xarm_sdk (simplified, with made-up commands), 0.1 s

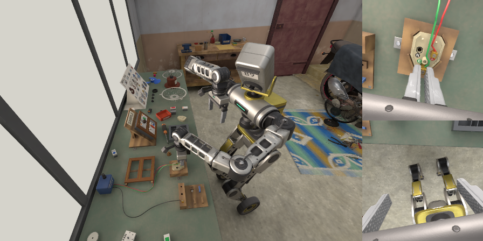R 279 23 300, 0 0 -100, 0 -100 0, 110. L 494 74 65, 1 2 -100, -27 -96 -2, 8. Base. Camera 652 597 808, -23 -74 -63, -94 34 -5
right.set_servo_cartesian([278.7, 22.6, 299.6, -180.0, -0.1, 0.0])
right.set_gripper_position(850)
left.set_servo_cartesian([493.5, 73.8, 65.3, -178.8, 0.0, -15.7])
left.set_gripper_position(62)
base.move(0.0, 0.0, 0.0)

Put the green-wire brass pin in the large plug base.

left.set_servo_cartesian([493.3, 74.2, 59.2, -178.7, 0.0, -15.7])
left.set_gripper_position(0)
